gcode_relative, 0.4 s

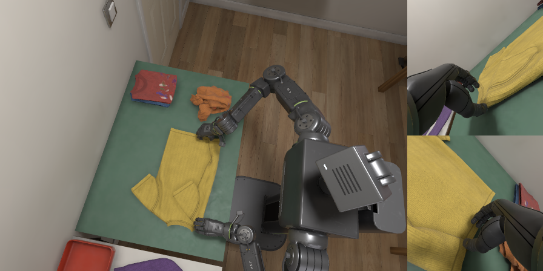R 423 -219 38, -14 0 -99, 99 0 -14, 32, tips 13 17 104, 17 62 105, 3 62 105, -10 62 102, -24 64 92. L 369 158 43, 49 0 -87, -87 0 -49, 33, tips 13 -16 104, 18 -62 105, 3 -62 105, -11 -62 102, -23 -64 92. Base. Camera 428 200 1155, 1 -36 -93, -98 -20 7

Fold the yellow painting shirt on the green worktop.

T1 G91 G1 X13.8 Y0.1 Z38.4 A0.0 B-2.9 C0.0 S32.6
T2 G91 G1 X4.4 Y-4.1 Z25.9 A-0.2 B4.2 C0.0 S32.7
